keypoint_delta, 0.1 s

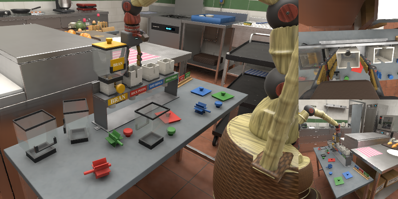R -68 338 1020, -1 100 9, 67 -6 74, 73. Base. Camera 566, 1 43 90, 100 -3 0

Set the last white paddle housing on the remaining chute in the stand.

R500503500503499501497501494 B500500500
